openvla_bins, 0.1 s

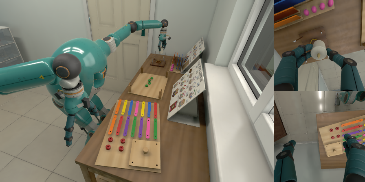R -196 126 537, -3 82 57, 33 -53 78, 126, tips 0 -75 146, 12 74 147, -12 74 147. L 243 -419 1471, -2 82 57, -62 44 -65, 32, tips 0 25 145, 12 -25 146, -12 -24 146. Base. Camera 666, 3 -82 -57

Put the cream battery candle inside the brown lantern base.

128 128 128 128 128 128 255 128 128 128 128 128 128 128 128 128 128 128 128 128 128 128 35 128 128 128 128 128 128 128 128 128 128 133 129
